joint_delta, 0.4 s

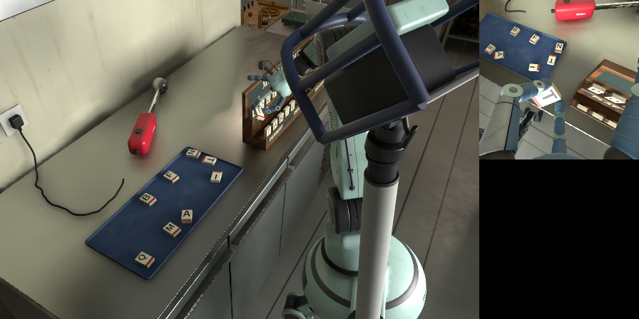R joints 70 15 105 56 66 10, 318 -378 227, 64 19 -74, -18 -91 -38, 92, tips 0 -24 146, 98 57 126, -22 14 146. Torso joints 268. Base. Camera 42 705 971, 23 -71 -66, -96 -29 -1

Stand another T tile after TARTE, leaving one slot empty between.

R629623450671552240485t500506498i500500500m506492497
